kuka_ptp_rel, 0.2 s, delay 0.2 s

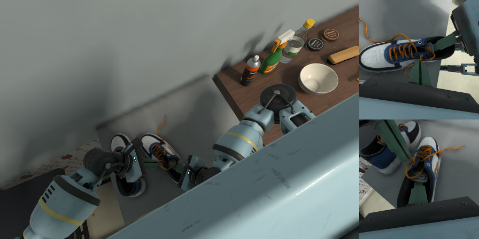R joints 89 26 -97 133 -160 81 78, 395 7 76, 59 37 -72, 53 -85 0, 0. L joints 114 33 -105 97 -60 62 -45, 451 65 105, -28 -44 -85, -96 17 22, 3. Torso joints 440. Base. Camera 307 -37 744, 33 -11 -94, -59 -80 -11

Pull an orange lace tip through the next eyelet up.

R: PTP_REL {A1 0.01, A2 -0.08, A3 0.00, A4 -0.05, A5 0.02, A6 0.04, A7 0.00}
L: PTP_REL {A1 -0.61, A2 0.70, A3 0.46, A4 -0.04, A5 0.44, A6 -0.19, A7 -1.10}
L: GRIP(6.0)
